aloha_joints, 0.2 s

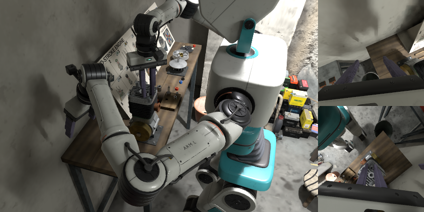R joints 116 -4 -88 81 -64 94 -46, 360 101 256, 0 0 -100, 73 68 0, 21. L joints 107 68 -88 110 -92 83 33, 508 318 230, 42 -7 -91, -18 -98 0, 93. Torso joints 346. Base. Camera 34 773 824, 29 -70 -65, -92 -39 0
[1.859, 1.195, -1.541, 1.925, -1.600, 1.445, 0.567, 0.72, 2.026, -0.078, -1.537, 1.416, -1.122, 1.633, -0.803, 0.16, 0.346, 0.000, 0.000, 0.000]

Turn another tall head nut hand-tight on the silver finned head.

[1.859, 1.194, -1.541, 1.926, -1.600, 1.444, 0.568, 0.72, 1.977, -0.079, -1.481, 1.419, -1.179, 1.679, -1.245, 0.16, 0.346, 0.000, 0.000, 0.000]
